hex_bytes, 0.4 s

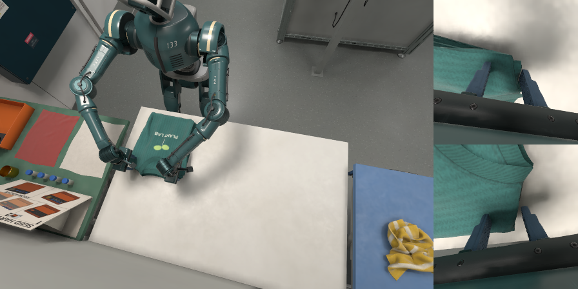R -505 1029 297, 3 100 9, -23 9 -97, 50. L -253 1024 236, 2 99 10, -23 10 -97, 48. Base. Camera 1886, -6 93 35, 100 6 0

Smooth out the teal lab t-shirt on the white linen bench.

8007AD80782D8067FDB147FF7B0803828805800AFF800800800
